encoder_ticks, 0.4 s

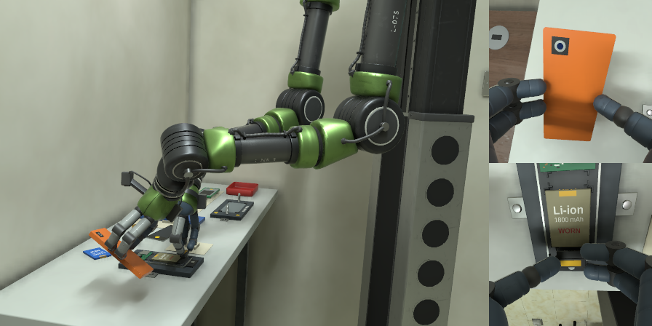R joints -32 2 79 36 -51 123, 430 63 36, 2 6 -100, -29 -96 -7, 20, tips 0 -18 130, 12 18 131, -12 20 131. L joints 10 -3 90 41 -79 44, 543 213 94, 57 0 -82, -28 -94 -19, 45, tips 0 31 129, 12 -31 131, -12 -31 131. Torso joints 779. Base. Camera 442 1075 410, -13 -98 -17, -99 13 5
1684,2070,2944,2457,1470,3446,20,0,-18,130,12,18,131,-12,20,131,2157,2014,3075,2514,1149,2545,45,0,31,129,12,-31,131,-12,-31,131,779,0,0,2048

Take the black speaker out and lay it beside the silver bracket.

1745,1955,3092,2490,1445,3374,5,0,1,117,12,4,124,-12,5,124,2157,2014,3076,2514,1149,2545,29,0,8,117,12,-12,122,-12,-12,122,779,0,0,2048
